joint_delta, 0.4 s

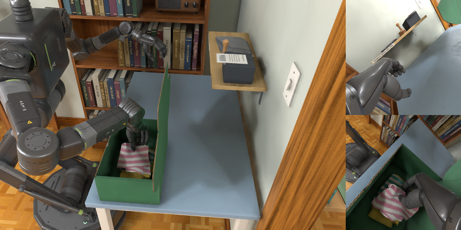R joints 64 58 -77 109 86 -67 -39, 386 -220 853, -2 -26 -96, 8 96 -26, 3, tips 16 40 123, 21 58 125, 4 58 125, -13 54 121, -28 56 110. L joints -3 41 20 116 69 -56 -23, 454 353 951, 43 -19 -88, -80 36 -47, 50, tips 15 -14 124, 21 -79 126, 4 -79 125, -13 -80 122, -28 -82 109. Torso joints 310. Base. Camera 526 -984 1623, 1 78 -62, 100 0 1

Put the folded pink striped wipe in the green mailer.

R507456479492450474551497t500509497i500494498m500497499r500500500l500500500 L500500500500500500500499t500500500i500500500m500500500r500500500l500500500
